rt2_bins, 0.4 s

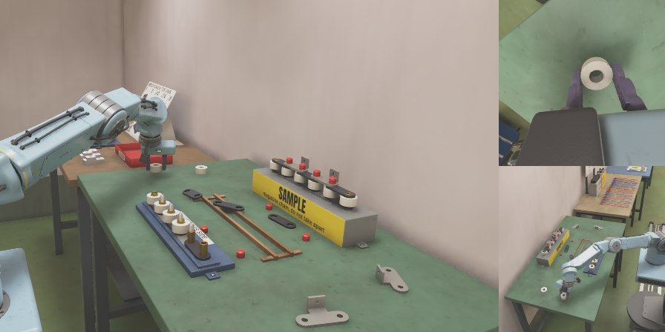R 582 561 34, 7 28 -96, 96 -27 0, 39. Base. Camera 133 -800 454, 50 82 -28, 86 -50 5

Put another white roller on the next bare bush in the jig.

0 118 81 145 128 128 134 255 128 128 128
